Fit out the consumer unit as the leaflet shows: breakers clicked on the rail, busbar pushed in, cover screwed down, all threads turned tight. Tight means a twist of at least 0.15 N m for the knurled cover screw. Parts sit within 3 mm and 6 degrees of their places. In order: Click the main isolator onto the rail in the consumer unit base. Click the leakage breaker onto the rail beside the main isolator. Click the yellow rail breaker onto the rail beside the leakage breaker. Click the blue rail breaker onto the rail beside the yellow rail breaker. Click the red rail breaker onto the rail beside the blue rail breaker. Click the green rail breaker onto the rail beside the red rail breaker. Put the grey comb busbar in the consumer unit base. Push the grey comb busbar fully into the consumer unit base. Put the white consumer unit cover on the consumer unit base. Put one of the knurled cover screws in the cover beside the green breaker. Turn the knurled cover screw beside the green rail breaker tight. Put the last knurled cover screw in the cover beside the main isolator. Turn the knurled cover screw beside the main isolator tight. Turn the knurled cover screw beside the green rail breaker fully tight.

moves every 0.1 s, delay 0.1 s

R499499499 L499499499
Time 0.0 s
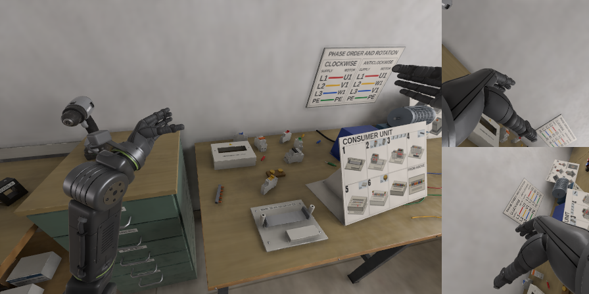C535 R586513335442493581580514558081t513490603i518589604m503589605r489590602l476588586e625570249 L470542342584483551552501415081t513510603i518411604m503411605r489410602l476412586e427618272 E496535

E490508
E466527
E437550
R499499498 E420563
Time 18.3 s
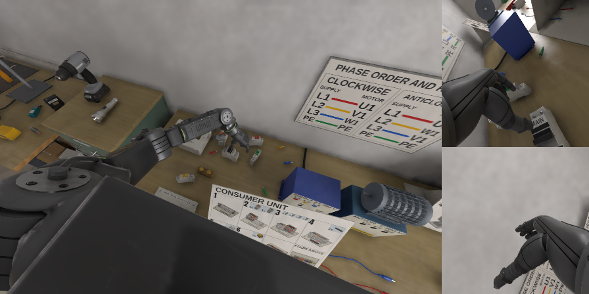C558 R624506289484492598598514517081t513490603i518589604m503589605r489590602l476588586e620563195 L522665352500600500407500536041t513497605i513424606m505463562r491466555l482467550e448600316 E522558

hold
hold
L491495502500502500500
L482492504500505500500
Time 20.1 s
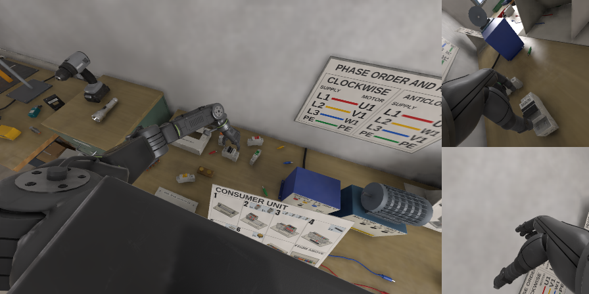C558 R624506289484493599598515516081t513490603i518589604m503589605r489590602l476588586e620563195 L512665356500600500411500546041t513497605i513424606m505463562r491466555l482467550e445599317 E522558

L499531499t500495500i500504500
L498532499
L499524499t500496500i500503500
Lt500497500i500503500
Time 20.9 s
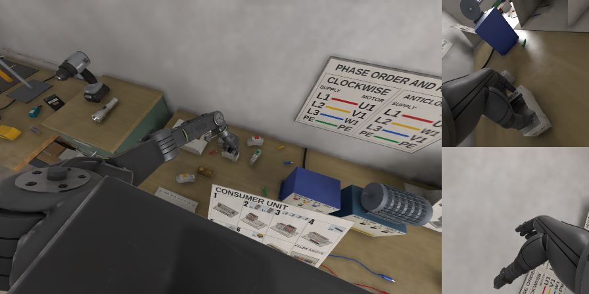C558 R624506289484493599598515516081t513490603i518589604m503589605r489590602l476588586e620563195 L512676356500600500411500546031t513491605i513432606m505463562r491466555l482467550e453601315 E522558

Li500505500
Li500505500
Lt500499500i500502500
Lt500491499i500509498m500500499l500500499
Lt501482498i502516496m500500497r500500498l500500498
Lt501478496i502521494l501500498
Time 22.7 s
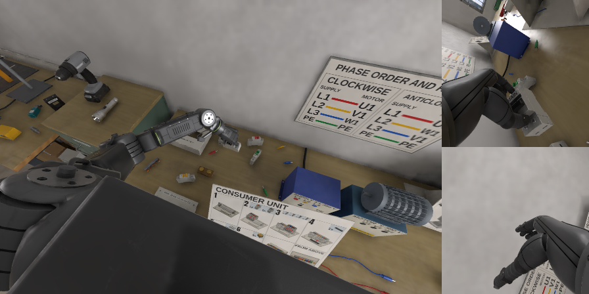C558 R624506289484493599598515516081t513490603i518589604m503589605r489590602l476588586e620563195 L511657356517595528411503546027t513490604i512438605m505462553r492466548l482466543e429600311 E522558

hold
Lt500477496r500499499l500499500
hold
L499500499
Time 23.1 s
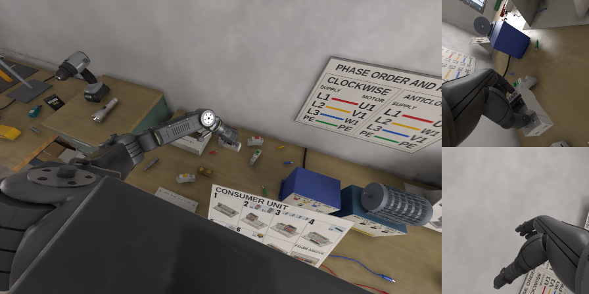C558 R624506289484493599598515516081t513490603i518589604m503589605r489590602l476588586e620563195 L511657356518594528412503546027t513490604i512438605m505462553r492465547l482465543e428600311 E522558

hold
L499500498
L499499498
hold
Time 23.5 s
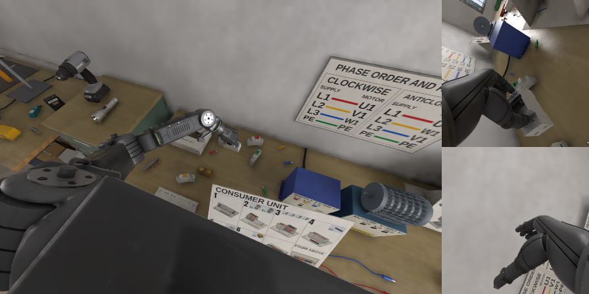C558 R624506289484493599598515516081t513490603i518589604m503589605r489590602l476588586e620563195 L511657355518594528412503546027t512490604i512438605m505462553r492465547l481465543e428600311 E522558

hold
hold
B496500500
B483500500
B467500500
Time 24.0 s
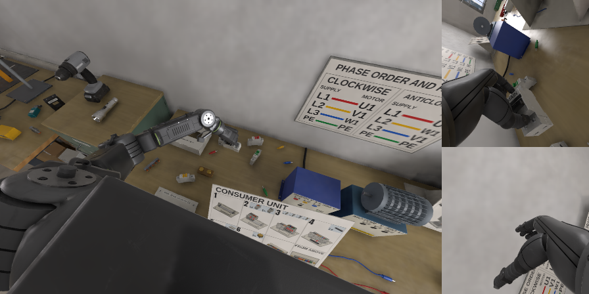C558 R624506289484493599598515516081t513490603i518589604m503589605r489590602l476588586e619563192 L511657355518594527412503546027t512490604i512438605m505462553r492465547l481465543e427600308 E522558

B455499500
B452499500
B457499501
B469500500
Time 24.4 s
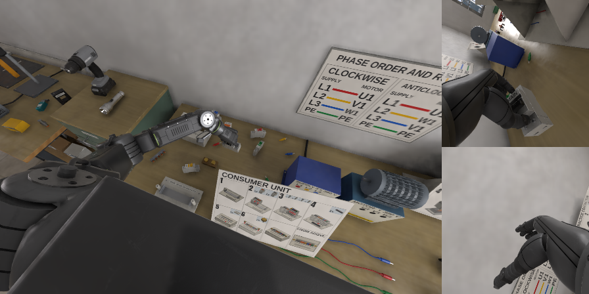C558 R624505288484492598598514517081t513490603i518589604m503589605r489590602l476588586e620563194 L511656355518594528412503547027t512490604i512438605m505462553r492465547l481465543e427600310 E522558

B486500500
hold
hold
hold
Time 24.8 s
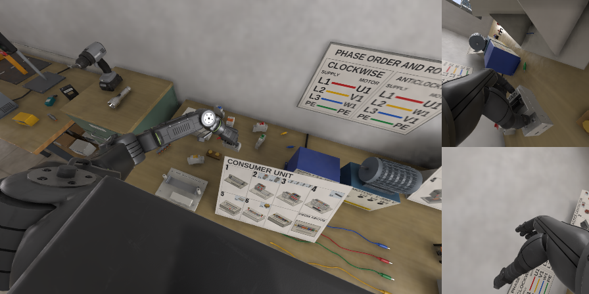C557 R625506290485493599598514516081t513490603i518589604m503589605r489590602l476588586e621562196 L512657357518594528412503546027t512490604i512438605m505462553r492465547l481465543e429600313 E522558

hold
hold
hold
hold
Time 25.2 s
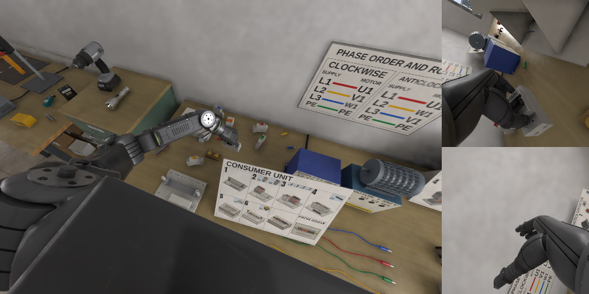C558 R624505289484492598598514517081t513490603i518589604m503589605r489590602l476588586e620563195 L511657355518594528412503547027t512490604i512438605m505462553r492465547l481465543e428600311 E522558

hold
hold
hold
hold
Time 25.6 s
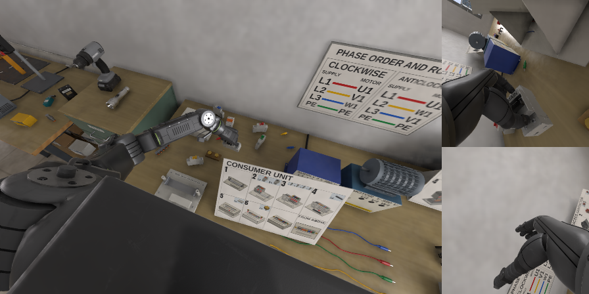C558 R624506289484493599598515516081t513490603i518589604m503589605r489590602l476588586e620563194 L511657355518594528412503546027t512490604i512438605m505462553r492465547l481465543e428600310 E522558

hold
Lt500478496r500499500
L494497497500497499500
L486492492500491497500
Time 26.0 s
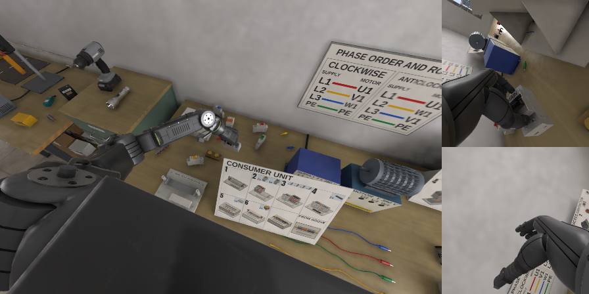C558 R624506289484493599598514516081t513490603i518589604m503589605r489590602l476588586e620563195 L511657355518594528412503546027t512490604i512438605m505462553r492464547l481465543e428600311 E522558

L472487484500483495500
L460481477500475493500
L450479471499469491500
L445480467498465490500
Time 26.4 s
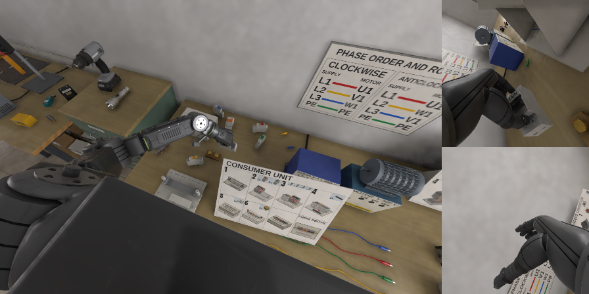C558 R624506289484493599598515517081t513490603i518589604m503589605r489590602l476588586e620563194 L504654352517594530406506533027t511490604i512438605m505462553r492464547l482465543e417599306 E522558

L443484464498463490500
L443489463497462490500e448486435
L443493463497462490500e460496421
L442496464497461491500
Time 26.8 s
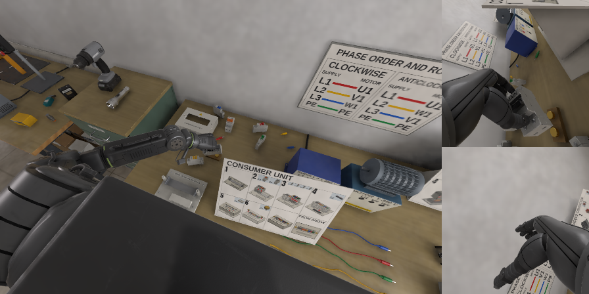C558 R624506289484493598598514517081t513490603i518589604m503589605r489590602l476588586e621563195 L487649342513593534402516493027t511490604i512438605m505462553r492464547l482465543e397593290 E522558

L439498465496460493500
L436501466495459494500
L434506468491459496500
L435511469487460497500
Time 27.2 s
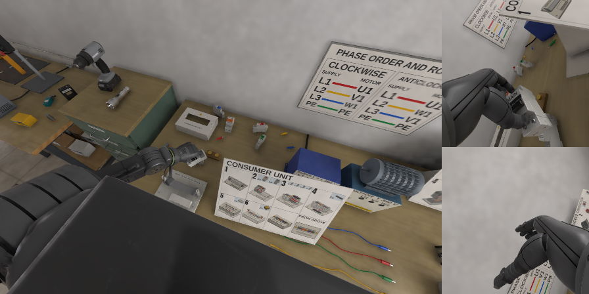C558 R624506290484493598598514517081t513490603i518589604m503589605r489590602l476588586e621563195 L470648331509594534415525454027t511490604i512438605m505462553r492464547l482465543e390594261 E522558

L439516470483462498500
L443520472479464499500
L451524476478468499500
L460529480481474499500
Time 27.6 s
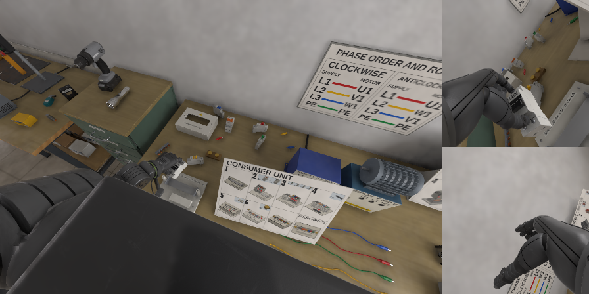C558 R624506290484493599598514517081t513490603i518589604m503589605r489590602l476588586e621563195 L451652322501598520442517420027t511490604i512438605m505462553r492464547l482465543e394594237 E522558

L472532486486482500500
L484534491491489500500
L493528495
hold
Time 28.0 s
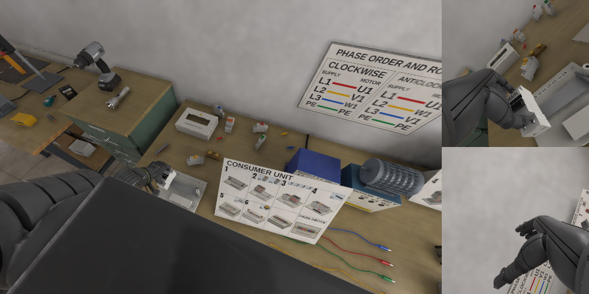C558 R624506290484493599598514516081t513490603i518589604m503589605r489590602l476588586e621563195 L441661317499600503462503408027t511490604i512438605m505462553r492464547l482465543e398596232 E522558

L499508499
hold
hold
hold
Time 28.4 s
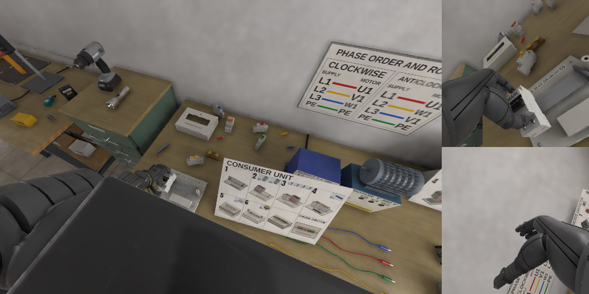C558 R624506290484493599598514516081t513490603i518589604m503589605r489590602l476588586e621562195 L440666316499600501464501407027t511490604i512438605m505462553r492464547l482465543e399598232 E522558

hold
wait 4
L502504505500500501500
L505509509
L505514510500501501500
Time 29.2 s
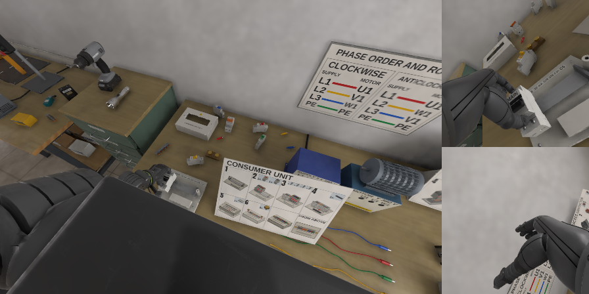C558 R624506290484493599598514516081t513490603i518589604m503589605r489590602l476588586e621563195 L441666317499600501464501407027t511490604i512438605m505462553r492464547l482465543e400598232 E522558

L504517508
L502514504
L501510502
L500505500t503478496i504521495
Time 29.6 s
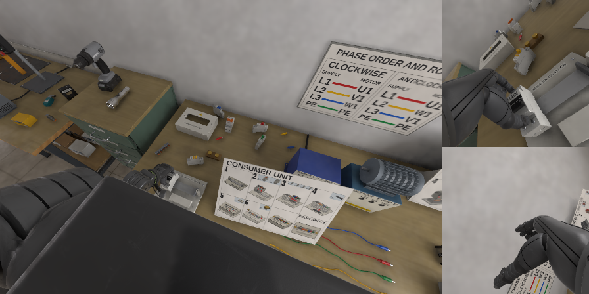C558 R624506290484493599598515516081t513490603i518589604m503589605r489590602l476588586e621562195 L442672319498600501463500407027t511490604i512438605m505462553r492464547l482465543e402602235 E522558

L499503499
L499503499
hold
L500503500
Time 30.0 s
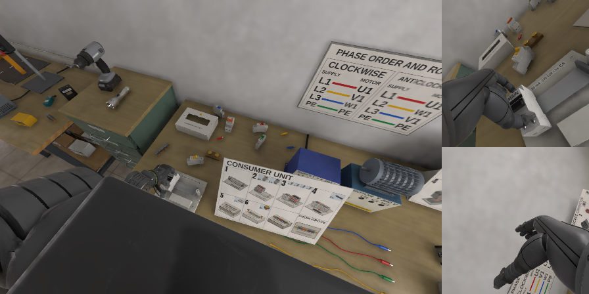C558 R624506290484493599598514516081t513490603i518589604m503589605r489590602l476588586e621562195 L442673319498600501463501407027t512489604i514438605m505462553r492464547l482465543e402602235 E522558

L500505500
L500504500
L499503499
L499503499
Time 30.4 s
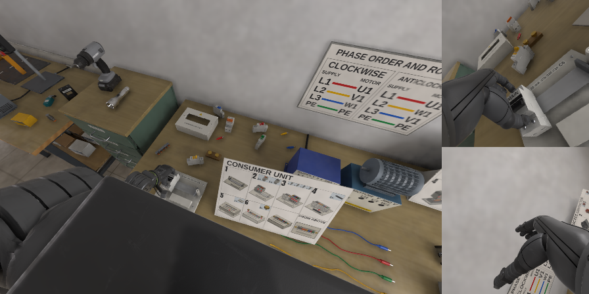C558 R624506290484493599598515516081t513490603i518589604m503589605r489590602l476588586e621563195 L442674320498600501463501407027t512490604i514438605m505462553r492464547l482465543e403603236 E522558

hold
hold
hold
hold
L499498500t503478496
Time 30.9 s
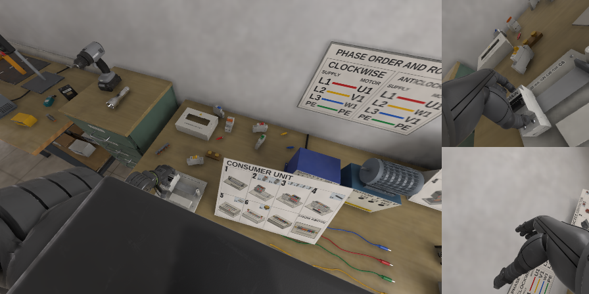C558 R624506290484493599598515516081t513490603i518589604m503589605r489590602l476588586e621563195 L442674320498600501463501407027t512489604i514438606m505462553r492464547l482465543e403603236 E522558

L499494500
L499490500
L499487499
L500489499
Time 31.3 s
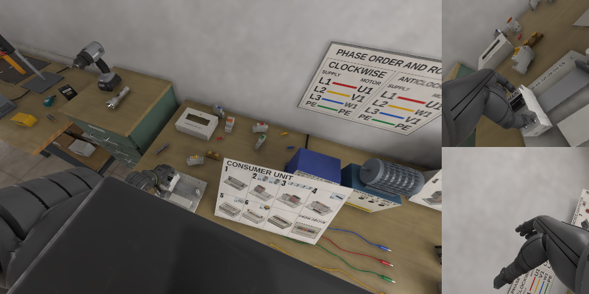C558 R624506290484493599598514516081t513490603i518589604m503589605r489590602l476588586e621562195 L442672319498600501463500407027t513489604i514438606m505462553r492464547l482465543e402603235 E522558

hold
hold
L499499500
hold
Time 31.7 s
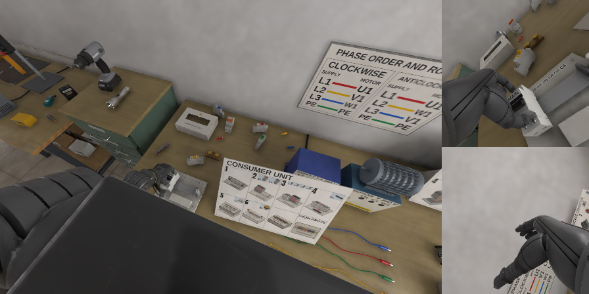C558 R624506290484493599598514516081t513490603i518589604m503589605r489590602l476588586e621562195 L442670319498600501463501407027t513489604i514438606m505462553r492464547l482465543e402602235 E522558

Lt503478495i501521494
hold
L498501499501499501500
L498503499503498502500
L498505500
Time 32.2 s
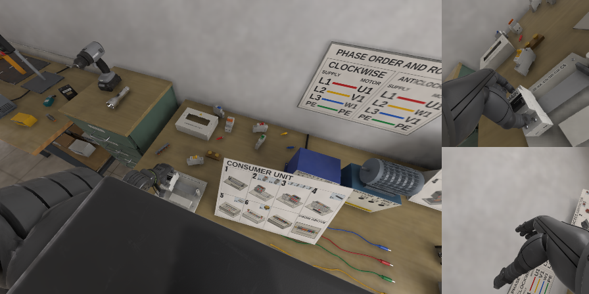C558 R624506290484493599598514516081t513490603i518589604m503589605r489590602l476588586e621562195 L442671319498600501463501407027t514489604i512438605m505462553r492464547l482465543e402602235 E522558

L499505501502499502500
L499504500
L499503498
L499502498t500478496
